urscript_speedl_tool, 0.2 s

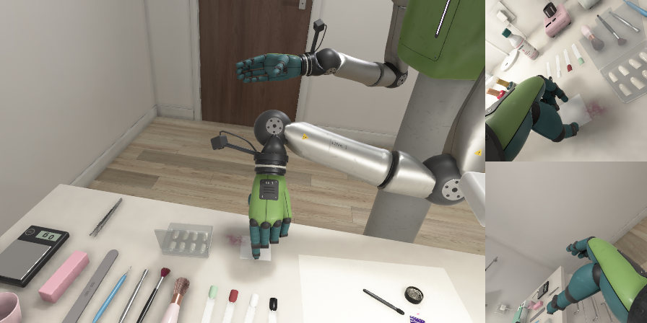R 50 264 848, -61 5 -79, -78 9 61, 96, tips 15 -12 123, 21 106 124, 4 106 125, -13 107 122, -28 104 102. L 49 480 450, -1 100 0, 5 0 100, 28, tips 15 -17 124, 15 -77 126, 6 -43 75, -10 -40 66, -21 -39 60. Camera 499, 2 55 84, 100 -4 0

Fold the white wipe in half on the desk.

speedl(in_tool([0.000, 0.000, 0.000, 0.00, 0.00, 0.00]), a=5) # right
rq_move(0) # right
set_thumb([0.000, 0.000, 0.000]) # right
set_index([0.000, 0.000, 0.000]) # right
set_middle([0.000, 0.000, 0.000]) # right
set_ring([0.000, 0.000, 0.000]) # right
set_little([0.000, 0.000, 0.000]) # right
speedl(in_tool([0.000, 0.000, 0.011, 0.00, 0.00, 0.00]), a=5) # left
rq_move(181) # left
set_thumb([0.000, 0.000, 0.000]) # left
set_index([0.000, 0.000, 0.000]) # left
set_middle([0.000, 0.000, 0.000]) # left
set_ring([0.000, 0.000, 0.000]) # left
set_little([0.000, 0.000, 0.000]) # left
